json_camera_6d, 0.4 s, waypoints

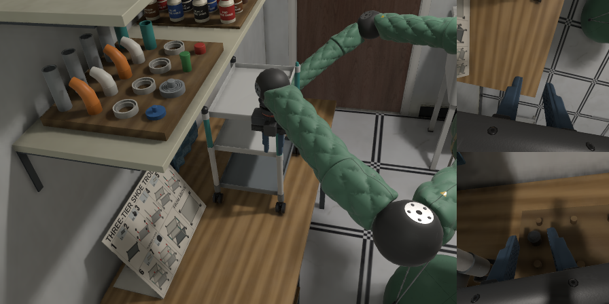R 52 -144 2032, -74 44 50, 11 -66 75, 40. L 128 -10 1255, 8 76 64, 95 13 -27, 30. Base. Camera 1298, -10 -75 -65
{"right": {"position": [0.052, -0.144, 2.032], "rotation": [-0.658, -0.609, -0.442, 0.109, -0.658, 0.745], "gripper": 0.040}, "left": {"position": [0.128, -0.010, 1.255], "rotation": [0.290, -0.637, 0.714, 0.954, 0.129, -0.272], "gripper": 0.030}, "base": [0.000, 0.000, 0.000]}

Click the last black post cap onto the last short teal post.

{"right": {"position": [0.031, -0.110, 2.063], "rotation": [-0.657, -0.610, -0.442, 0.111, -0.658, 0.745], "gripper": 0.040}, "left": {"position": [0.128, -0.010, 1.256], "rotation": [0.290, -0.636, 0.715, 0.954, 0.129, -0.272], "gripper": 0.030}, "base": [0.000, 0.000, 0.000]}
